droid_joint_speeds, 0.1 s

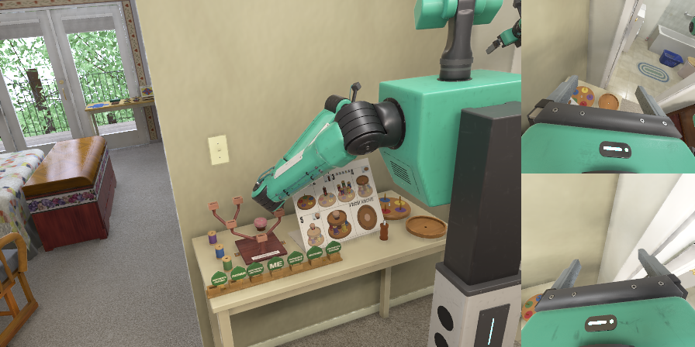R joints 11 80 38 127 -119 91 19, 474 -542 684, 85 -31 -43, -17 -93 33, 110. L joints 40 32 -36 140 -113 68 10, 417 -1 468, 24 -87 -43, -95 -30 8, 110. Torso joints 787. Base. Camera -795 675 849, 91 -16 -38, -21 -97 -9

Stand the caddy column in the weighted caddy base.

[0.00, -0.01, 0.00, -0.01, -0.01, -0.01, -0.01, 0.00, 0.01, -0.01, -0.01, -0.01, -0.01, 0.01, 0.00, 0.00, 0.000, 0.000, 0.000, 0.00]
